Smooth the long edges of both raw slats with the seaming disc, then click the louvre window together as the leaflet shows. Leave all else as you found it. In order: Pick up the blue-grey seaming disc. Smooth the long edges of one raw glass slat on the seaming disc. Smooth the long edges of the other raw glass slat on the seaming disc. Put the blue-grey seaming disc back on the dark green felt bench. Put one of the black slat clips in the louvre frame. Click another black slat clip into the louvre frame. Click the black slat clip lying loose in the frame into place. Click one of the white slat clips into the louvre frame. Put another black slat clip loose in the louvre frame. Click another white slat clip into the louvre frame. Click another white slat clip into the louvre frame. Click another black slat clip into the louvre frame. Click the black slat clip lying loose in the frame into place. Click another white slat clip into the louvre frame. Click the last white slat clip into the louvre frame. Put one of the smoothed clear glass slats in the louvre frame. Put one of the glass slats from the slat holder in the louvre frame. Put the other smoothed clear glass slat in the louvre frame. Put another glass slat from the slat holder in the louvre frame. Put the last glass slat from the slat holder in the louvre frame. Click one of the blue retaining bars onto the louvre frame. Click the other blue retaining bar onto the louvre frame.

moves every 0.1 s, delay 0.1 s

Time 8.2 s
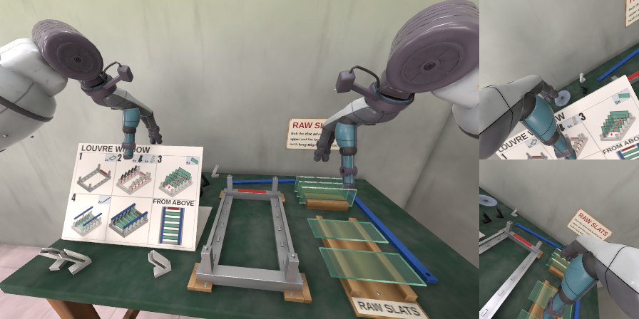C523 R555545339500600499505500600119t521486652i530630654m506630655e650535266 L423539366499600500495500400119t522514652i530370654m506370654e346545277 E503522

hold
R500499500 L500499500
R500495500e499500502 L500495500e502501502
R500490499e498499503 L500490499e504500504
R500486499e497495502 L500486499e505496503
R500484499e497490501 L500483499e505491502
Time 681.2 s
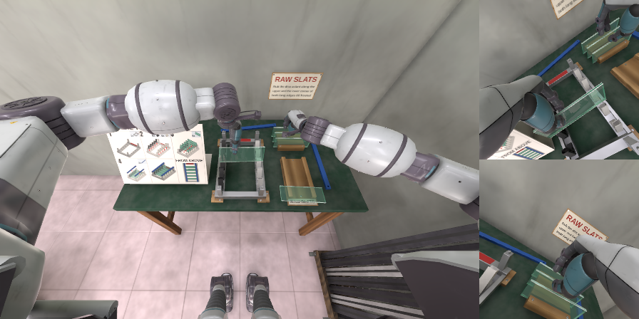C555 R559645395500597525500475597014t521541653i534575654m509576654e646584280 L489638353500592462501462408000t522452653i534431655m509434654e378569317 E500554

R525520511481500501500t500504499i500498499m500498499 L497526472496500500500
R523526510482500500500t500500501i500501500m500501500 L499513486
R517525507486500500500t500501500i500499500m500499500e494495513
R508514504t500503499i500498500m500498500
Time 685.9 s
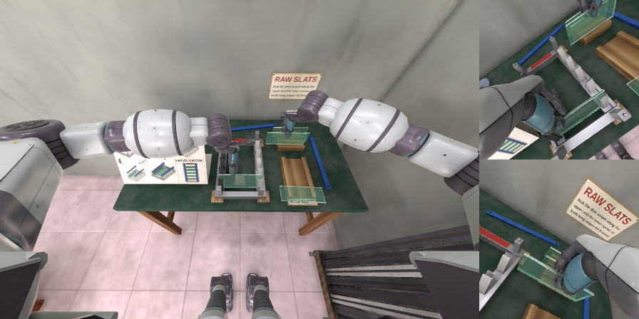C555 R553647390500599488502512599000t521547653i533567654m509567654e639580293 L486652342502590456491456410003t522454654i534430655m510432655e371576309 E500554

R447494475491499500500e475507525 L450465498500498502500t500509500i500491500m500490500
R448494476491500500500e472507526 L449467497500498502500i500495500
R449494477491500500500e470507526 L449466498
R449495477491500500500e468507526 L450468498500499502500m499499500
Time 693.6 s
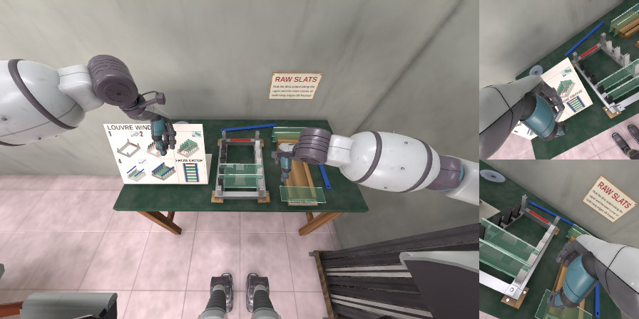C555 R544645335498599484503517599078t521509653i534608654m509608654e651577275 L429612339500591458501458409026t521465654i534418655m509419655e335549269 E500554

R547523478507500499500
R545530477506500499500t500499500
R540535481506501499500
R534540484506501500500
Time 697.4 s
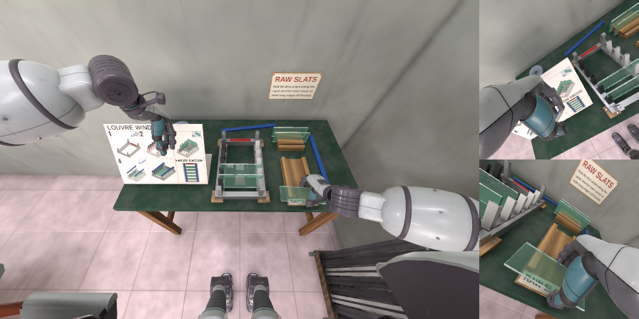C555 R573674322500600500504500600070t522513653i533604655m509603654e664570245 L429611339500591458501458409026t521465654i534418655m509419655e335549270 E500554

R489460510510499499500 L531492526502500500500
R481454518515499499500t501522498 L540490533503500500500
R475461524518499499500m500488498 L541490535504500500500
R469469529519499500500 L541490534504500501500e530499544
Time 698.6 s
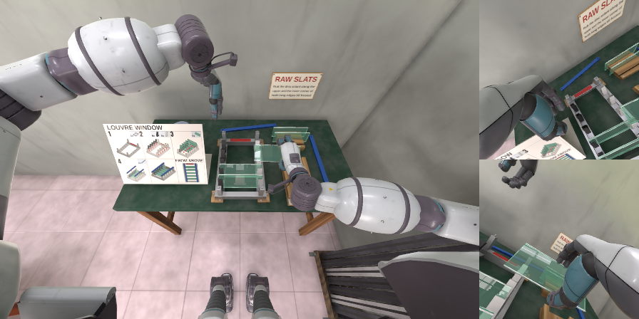C555 R538638359501573568500432573070t522512653i533602654m509602654e646596267 L476599379499596471502471404026t521465654i534418655m509419655e373548317 E500554

R466482535520499499500e469529526 L540491533505500499500
R466482535521499500500e467527526 L540492533505500500500
R465480536521499500500e466523526 L539492532505500500500
R466482535520499500500e464521527 L535506525504500500500
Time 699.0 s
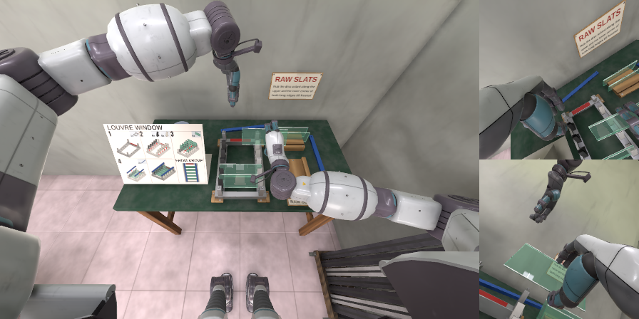C555 R526631372500554584500416554070t522512653i533602654m509602654e637605275 L490596392499597476502476403026t521465654i534418655m509419655e385547325 E500554

R466480535520499500500e464518528 L527518517503500500500
R465480536520499500500e463516529 L515518509
R467480534519499500500e464512528 L504507503502500499500
R478486522512499500500
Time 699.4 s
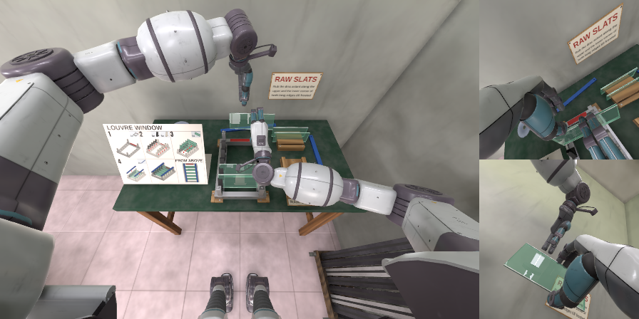C555 R511622387500529596499404529070t522512653i533602654m509602654e621613286 L499601398499598478502478402026t522465654i534418655m509419655e397549330 E500554

R491494507505499500500 L498500499
hold
hold
hold
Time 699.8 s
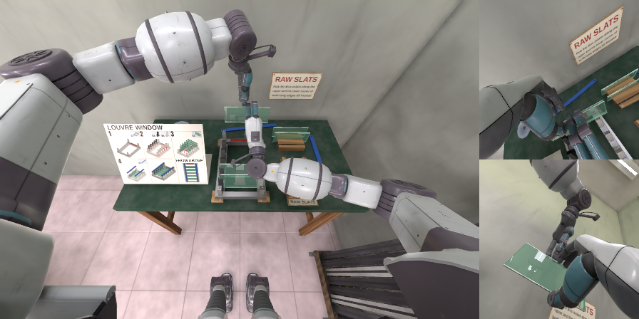C555 R508619391499521598499402521070t522512653i533602654m509602654e615614291 L499600398500598479501479402026t521465654i534418655m509419655e396549330 E500554

hold
R499501500 L499501501
R500501500 L500501501
hold
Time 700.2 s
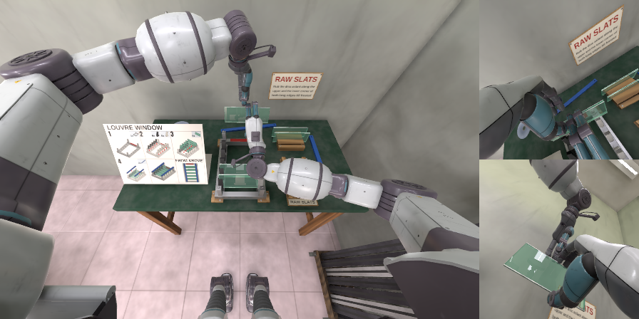C555 R508619391499521598499402521070t522512653i533602654m509602654e615614291 L499601398500598479501479402026t521465654i534418655m509419655e397549330 E500554

L501500500
hold
hold
L495505498
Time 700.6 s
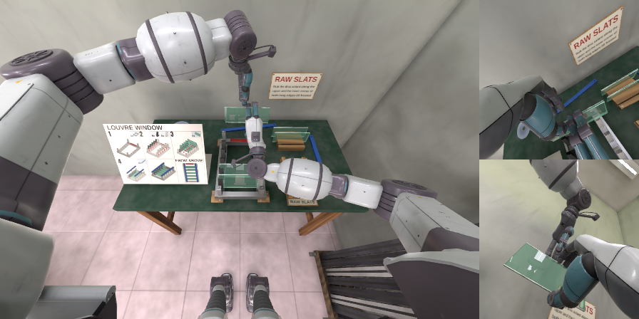C555 R508619391499521598499402521070t522512653i533602654m509602654e615614291 L499601398500598479501479402026t521465654i534418655m509419655e396549330 E500554

L491510497499501501500
L489514496
L490513496
L493514496
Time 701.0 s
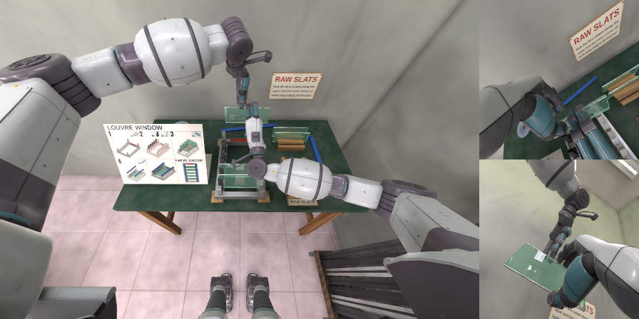C555 R508619391499521598499402521070t522512653i533602654m509602654e615614291 L496605397499598478501478402026t521465654i534418655m509419655e394551329 E500554

L497513496e496503497
L500513496
R500499500 L500512497
L500509498
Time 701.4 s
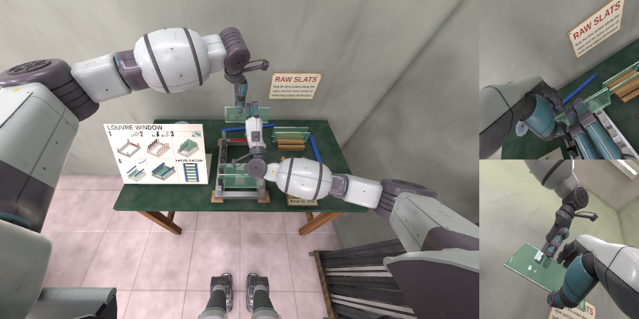C555 R508619391499521598499402521070t522512653i533602654m509602654e615614291 L495610396498598479501479402026t522465654i534418655m509419655e392553328 E500554

hold
hold
Lt500497500i500502500m500502500
Lt500493500i500506500m500506500
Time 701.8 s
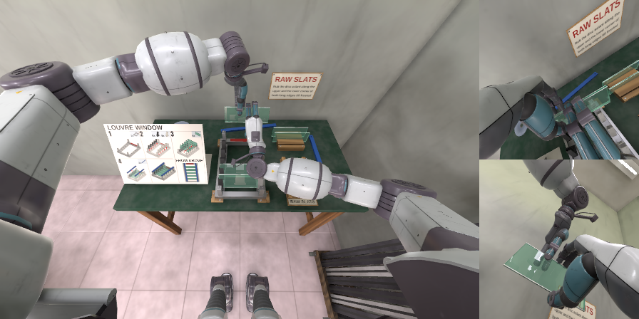C555 R508619391499521598499402521070t522512653i533602654m509602654e615614291 L495612396499598478501478402026t521465654i534418655m509419655e392554328 E500554

hold
Lt500494500i500506500m500506500
Lt500494500i500506500m500506500
Lt500494500i500506500m500506500
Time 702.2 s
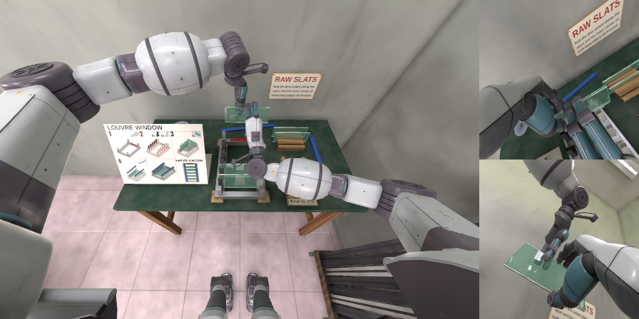C555 R508620391499521598499402521070t522512653i533602654m509602654e615614291 L495612396499598478501478402010t522457654i534426655m509427655e392554328 E500554

Lt500494500i500506500m500506500
Lt500494499i500506499m500506499
Lt500498499i500502499m500502499
Lt501490496i499504498m500504497
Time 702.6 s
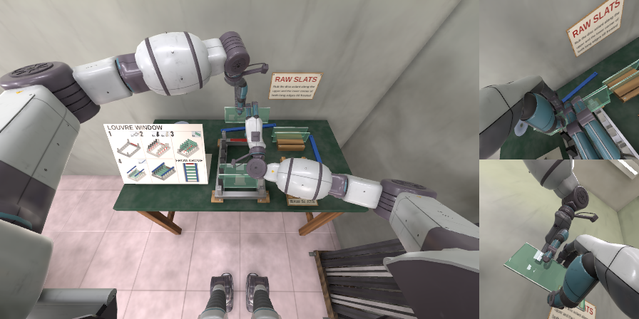C555 R508619391499521598499402521070t521512653i533602654m509602654e615614291 L495612396498598478501478402002t522454654i534431655m509431655e392554328 E500554

Lt501482493i498507497m499507496
Lt502477491i497510496m499510495
Lt502479492
L500500500
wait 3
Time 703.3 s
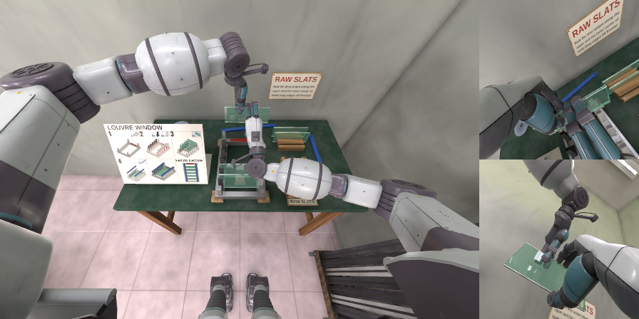C555 R508619391499521598499402521070t522512653i533602654m509602654e615614291 L495612396498598478501478402000t521452653i533432654m509431654e392554328 E500554

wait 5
L501499500
hold
hold
L500499500
hold
Rt500518499i500493500m500492499
Rt500506500i500498500m500497500
Rt500499500i500501500m500501500
hold
Rm500501500
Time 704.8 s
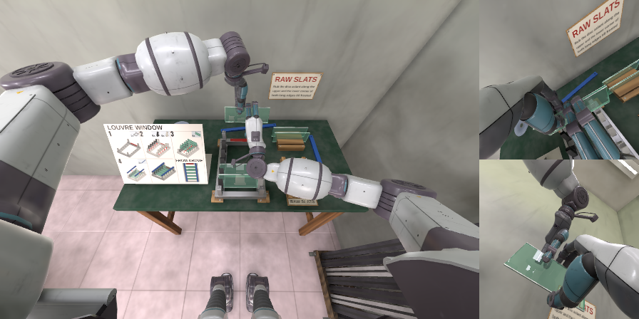C555 R508619391499521598499402521073t522510653i533604654m509603654e615614291 L495612396498598478501478402000t521452653i533432654m509432654e392554328 E500554

Rt500499500i500501500m500501500
Rt500497500i500503500m500503500
Rt500494500i500507500m500506500
Rt500492500i500508500m500509500
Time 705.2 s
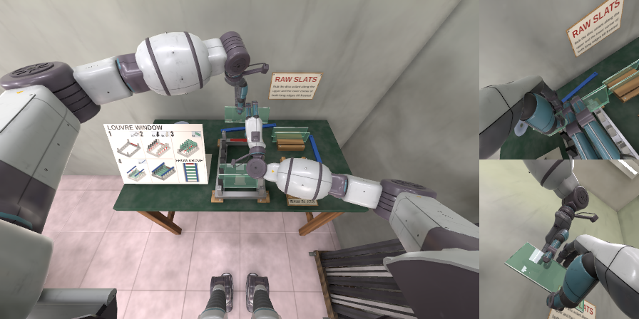C555 R508619391499521598499402521080t522507653i533607654m509607654e615614291 L495612396498598478501478402000t521452653i533431654m509432654e392554328 E500554

Rt500495500
hold
Rm500501500
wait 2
R501500497
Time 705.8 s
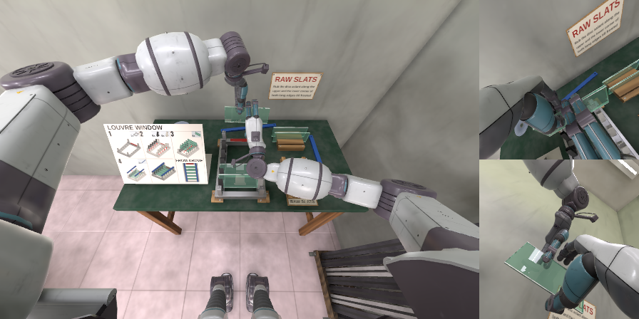C555 R508619391499521598499402521091t522502653i533613654m509613654e615614291 L495612396498598478501478402000t521452653i533431654m509432654e392554328 E500554

R506497484
R513495471499500500500t500501500i500498500m500498500
R523499476492500500500t500505500i500494500m500495500e527490483
R530506492486500500500t500508500i500491500m500492500e530482486
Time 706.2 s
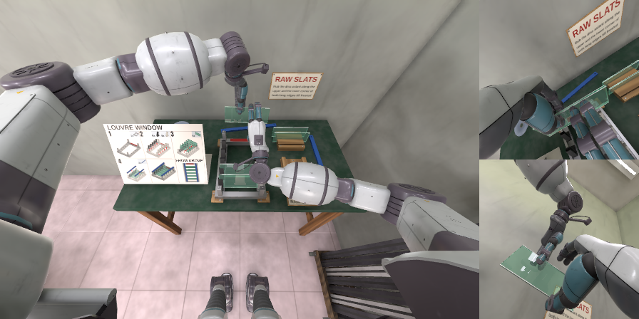C555 R513619383499525597499403525087t522503653i533610654m509611654e622613286 L495612396498598478501478402000t521452653i533431654m509432654e392554328 E500554

R532511506482500500500t500511500i500489500m500490500e528478490
R530514513481500500500t500511500i500489500m500489500e525478492
R529514515480500500500t500510500i500489500m500489500e522477495
R528514515480500500500t499510500i500490500m500489500e521476497 L499502498
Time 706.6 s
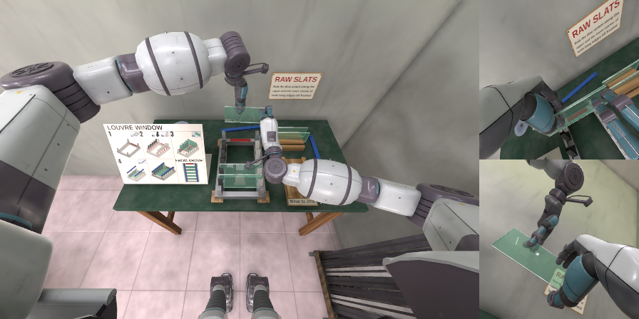C555 R525625386499549587499413549060t522516653i533596654m509598655e632604283 L495612395498598478501478402000t522451653i533430655m509433654e392554328 E500554

R528513514480500500500t499509500i500490500m500489500e519475498 L496514489497500500500
R528514514480500500500t500509500i500490500m500489500e517475499 L493529480494500500500
R529514516480500500500t500510500i500490500m500489500e515475500 L490539475492500500500t500480492i498513495m500506497
R528513517480500500500t500510500i500490500m500489500e514474502 L489538475492500499500
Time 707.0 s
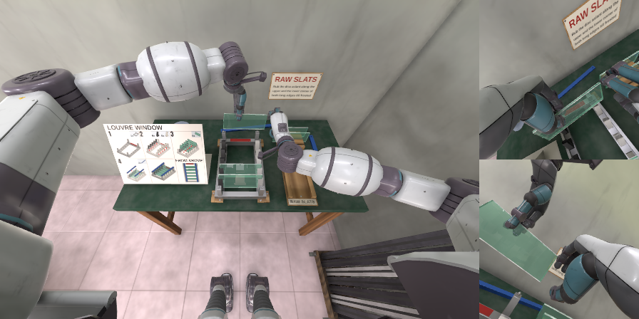C555 R537632392499571570498430571035t521528653i533583654m509584655e639594282 L493621389498596472501472404000t522451653i533430655m509433654e390559326 E500554

R528513516481500500500t500511500i500496500m500495500e512474504 L489539475491500499500
R528514516481500500500t500500499i501500500m500499500 L490539475491500499500
R528515516480500500500t500505499i500497500m500496499 L492539476492499500500
R529514516480500500500t500501500i500499500m500498500 L494537478494499500500e495516492
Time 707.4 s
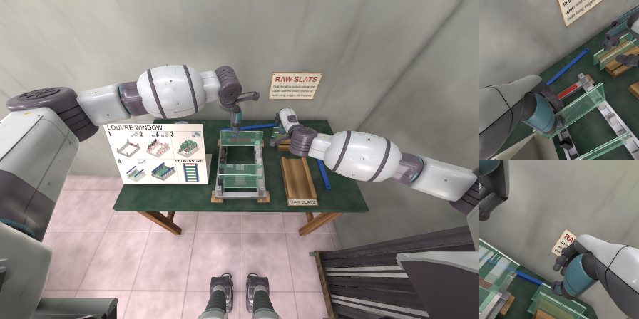C555 R547638397500586552498448586024t521535653i534579654m509579655e643586283 L489635379499593462501462407000t522451653i533430655m509433654e387565323 E500554

R529515516480500500500t500504500i500498500 L497525486496500500500
R528515516480501500500t500501500i500499500m500499500
R528516516480501501500t501508498i499495499m499496498 L500500500
R527518516481500501500t500500501i500499500m500501500
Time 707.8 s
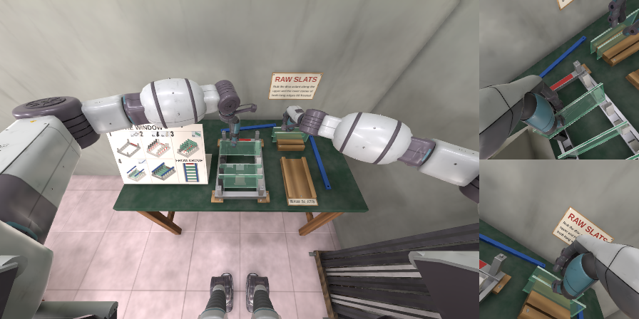C555 R558645403501597526499474597017t522538653i534576655m509576654e644578287 L488644374499591458501458409000t522451653i533430655m509433654e385570321 E500554

R525524515482500500500t500501500m500501500e492488518
R520527513483500500500t499498501m500502501
R513519508489500500500i500501500
hold
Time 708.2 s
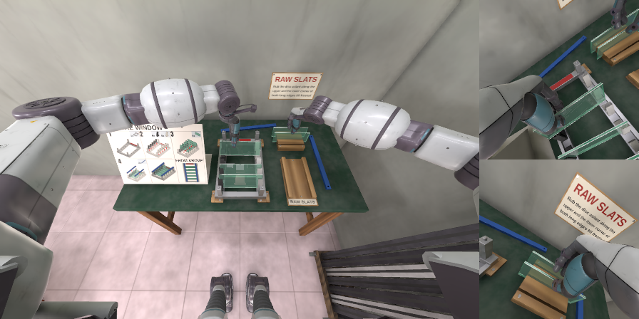C555 R568655408500600502499498600016t521540653i534575654m509576654e641573294 L488644374499591458501458409000t522451653i533430655m509433654e385570321 E500554

hold
hold
hold
hold
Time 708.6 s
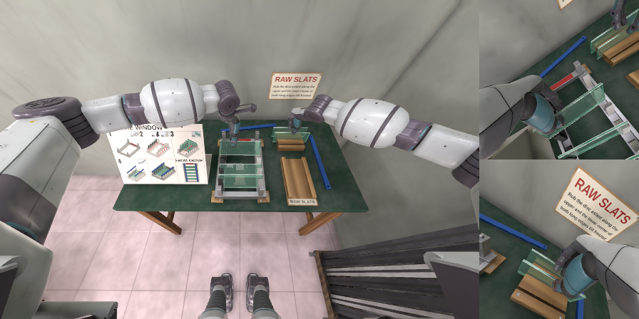C555 R568655408500600500499500600016t521539653i534576654m509576654e640573295 L488644374499591458501458409000t522451653i533430655m509433654e385570321 E500554

R502509501 L499500501501504494500
R503517500 L499499501502508490500
R502523499499501500500 L498499500501506492500t499481493
R500519500
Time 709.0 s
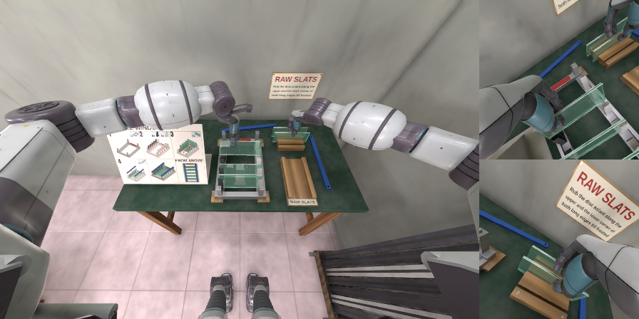C555 R569661408500600500499500600016t521539653i534576654m509576654e639576295 L488644374504591459491460409000t522451653i533430655m509433654e381571318 E500554

R501513500 L500499500
L500501500500500499500
Rm501505502
L500500501
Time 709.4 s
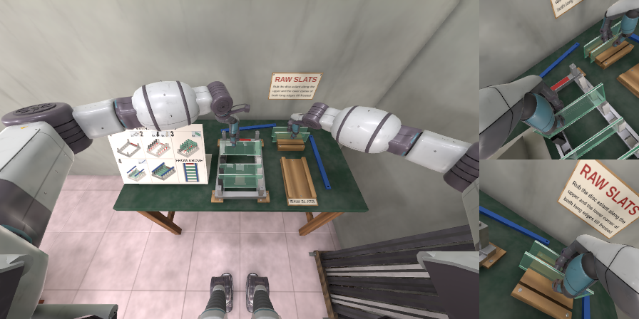C555 R569664408500600500499500600015t521539653i534576654m509572653e638577295 L488644375505591459490460409000t522451653i533430655m509433654e381571318 E500554

Rm501506502
Rm501507502
L501500501
Rm500508502 L501500502
Rm500508502
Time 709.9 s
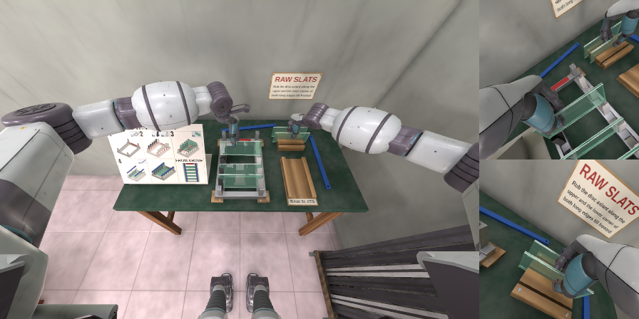C555 R569664408501600501500499600015t521539653i534576654m509573654e639578295 L488644375505591459490460409000t522451653i533430655m509433654e381572318 E500554

Rm500509502
Rm500509503
hold
Rt500504500i500497500m500501502 L500502500
Rt500506500i500496500m500497501 L500506498
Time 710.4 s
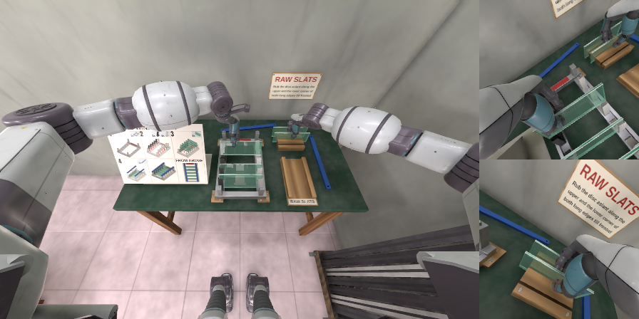C555 R569664408501600501500499600014t521540653i534575654m509574654e639578295 L488644375505591459490460409000t522451653i533430655m509433654e381572318 E500554

Ri500496500m500496500 L499509496
Rt500505500i500496500m501500500 L499509496
Rt500505500i500496500m500502500 L500507497500500499500
Rt500505500i500495500 L500507497
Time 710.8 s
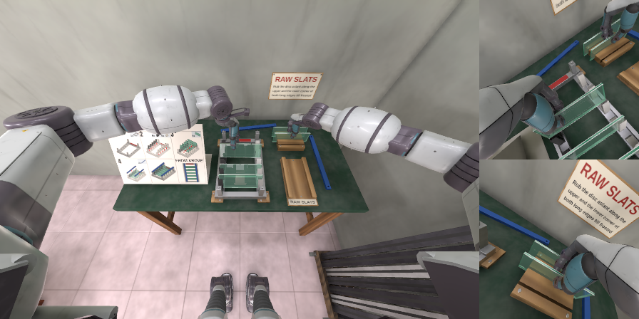C555 R569664408500600500500500600003t521546654i534570655m509570654e639578294 L488648373505591459490460409000t522451653i533430655m509433654e380574316 E500554

Rt500501500i500499500m500501501 L500505497
Rt501507497i499496498m500496499 L500503499
Rt502515494i498493497m500493497
Rt502521492i498490496m499491496
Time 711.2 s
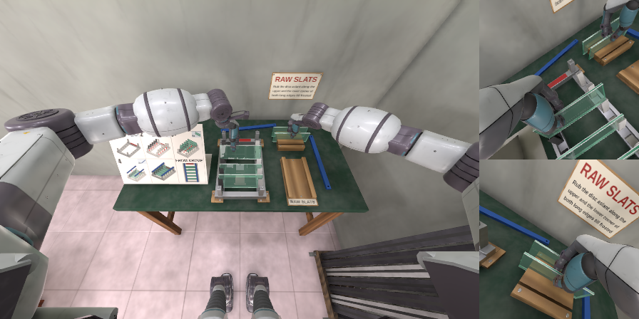C555 R569664408500600500500500600001t521548653i534569654m509570654e638578295 L488649372506591459490460409000t522451653i533430655m509433654e380574316 E500554

hold
Rm499491496
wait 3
R500499500 L500499499
hold
hold
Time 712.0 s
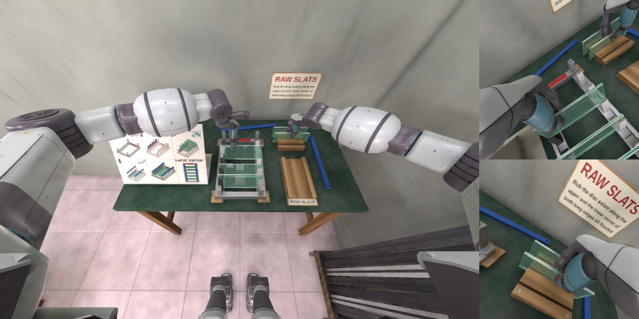C555 R569664408500600500499500600000t521549653i534569654m509569654e638577295 L488649372506591459490460409000t522451653i533430655m509433654e380574316 E500554

hold
L499508496e499501499
L499517492e499505497
L499523489e498509495
L500520490
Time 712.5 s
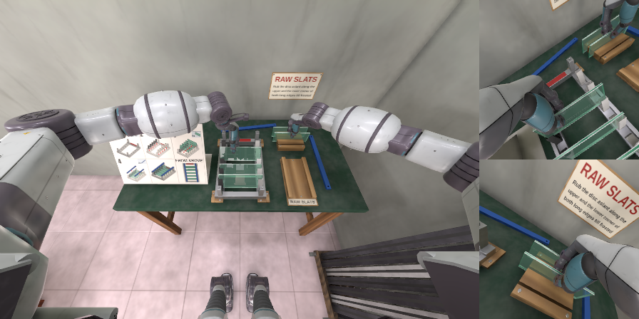C555 R569664408500600500499500600000t521549653i534569654m509569654e638577295 L488654370505591459490460409000t522451653i533430655m509433654e379576315 E500554

L500514493
L500508496
L500505498
L500504498
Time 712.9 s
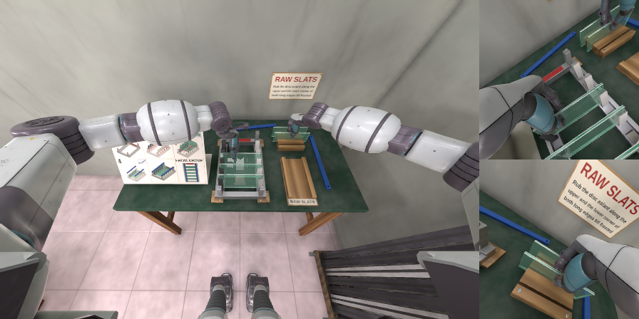C555 R569664408500600500499500600000t521549653i534569654m509569654e638577295 L488659368506591459490460409000t522451653i533430655m509433654e379579314 E500554

L500504498
L500503499
L500500500
L500498500
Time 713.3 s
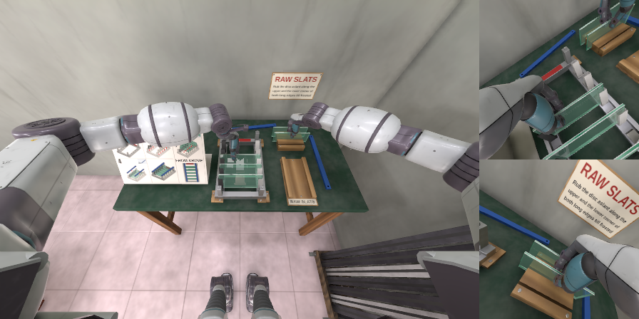C555 R569664408500600500499500600000t521549653i534569654m509569654e638577295 L488660367506591459490460409000t522451653i533430655m509433654e379579314 E500554

hold
hold
hold
R495479499499500500500 Lt499490497i500506498m499504499
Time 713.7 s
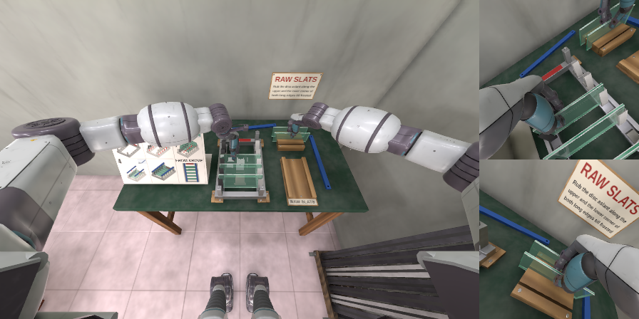C555 R569664408500600500499500600000t521549653i534569654m509569654e638577295 L488660367506591459490460409000t522451653i533430655m509433654e379579314 E500554

R489460497498500500500e504481504 Lt500499500i500501500m500501500
R475452495495500501500 Lt500501500i500499500m500499500
R464463491492500500500 L499497500
R454474490490499500500 L499489505t500500499i499499499m500499499
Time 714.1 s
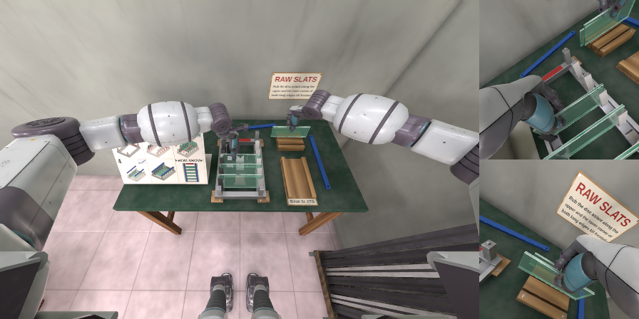C555 R561649406500600494500506600000t521549653i534569654m509569654e637571299 L488660367506591459490460409003t522454653i534428655m509431654e379579314 E500554

R451479491490499500500e477494528 L498475511t500499499i499501499m500501499
R449485491490500500500e474495529 L491462508500502500500t500502500i500498500m500498500
R448489489490500500500e470498529 L482455498499504501500t499507500i500494500m500493500
R446494488490500500500e467501529 L473453491500505501500t499510500i500491500m500490500
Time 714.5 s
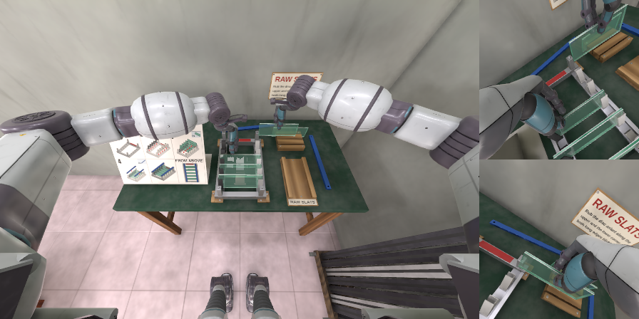C555 R540643400500598481499519598000t521549653i534569654m509569654e627570309 L484646369504591459488460409008t522456653i533426654m509428654e375572313 E500554

R446495489491500500500e466501528 L470454486500506501500t500512500i500489500m500488500
R446499489491500499500e464503527 L469457484499506502500t500512500i501489500m500489500
R447499489491500499500e462504526 L469457485499506502500t500510500i501492500m500491500
R447498490491500500500e461503524 L467458485499507502500
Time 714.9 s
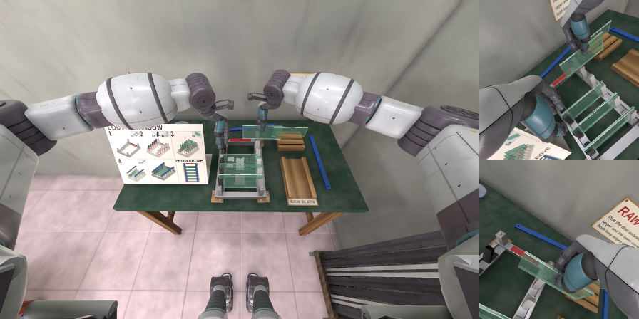C555 R522642396501595470499530595000t521549653i534569654m509569654e617571317 L474630364500591459482460410033t521468653i534414654m509415654e367565309 E500554

R449500489491500500500e460504522 L464463482499507502500
R451506486492499500500e462506518 L459470479499506502500
R458511484493499500500e468509513 L454479477499506502500
R474511489e481507507 L451489476499506502500
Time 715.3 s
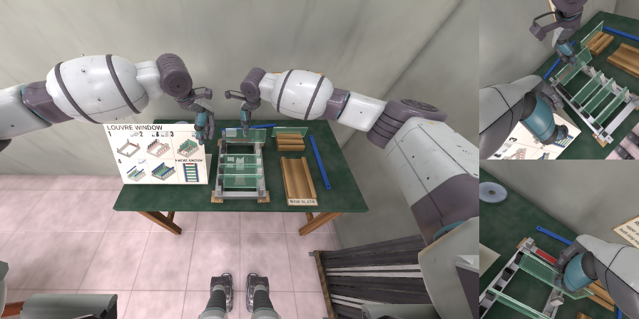C555 R501643391501591459499541591000t521549653i534569654m509569654e601573326 L458616356494591460475459412040t521472653i534412654m509412654e355556300 E500554

L451496476499506502500
L451500476499506501500
R502498500 L452503475499507501500
Rt502518493i498490496m499490495 L451508475500506502500e474492453
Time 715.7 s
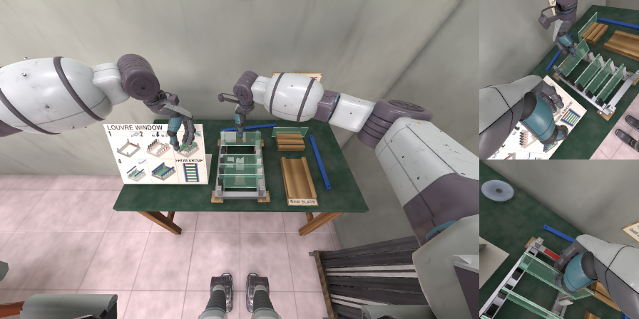C555 R497645388501590457499543590000t521549653i534569654m509569654e596574328 L438615346489591460468459415040t521472653i534412654m509412654e342552282 E500554

L451511476500506502500e476493452
R499499500499500500500 L452515477500506502500e479493453
L453518477499506502500
L455521477500506502500
